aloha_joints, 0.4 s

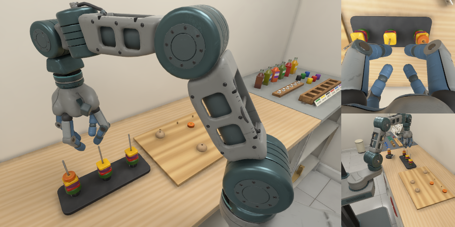R joints -20 -9 23 76 0 80 -14, 589 265 184, 0 0 -100, 72 69 0, 38, tips 0 -29 158, 29 0 158, 0 29 157, -29 0 157. Torso joints 581. Base. Camera 115 343 516, 67 -53 -52, -62 -78 -1
[-0.349, -0.160, 0.410, 1.329, -0.002, 1.397, -0.250, 0.24, 0.000, -0.029, 0.158, 0.029, 0.000, 0.158, 0.000, 0.029, 0.157, -0.029, 0.000, 0.157, 0.581, 0.000, 0.000, 0.000]

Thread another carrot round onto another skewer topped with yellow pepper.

[-0.201, -0.138, 0.290, 1.499, 0.002, 1.353, -0.424, 0.24, 0.000, -0.029, 0.157, 0.029, 0.000, 0.157, 0.000, 0.028, 0.157, -0.029, 0.000, 0.157, 0.581, 0.000, 0.000, 0.000]
